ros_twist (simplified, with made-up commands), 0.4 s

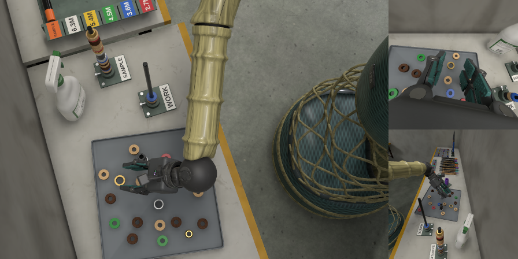R 783 286 136, 70 0 -71, -1 -100 0, 44. Camera 642 452 1371, -1 -24 -97, -100 -8 2

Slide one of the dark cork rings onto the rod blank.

twist: {linear: {x: 0.134, y: 0.097, z: -0.124}, angular: {x: 0.00, y: 0.00, z: 0.00}}
gripper: {position: 0.044}
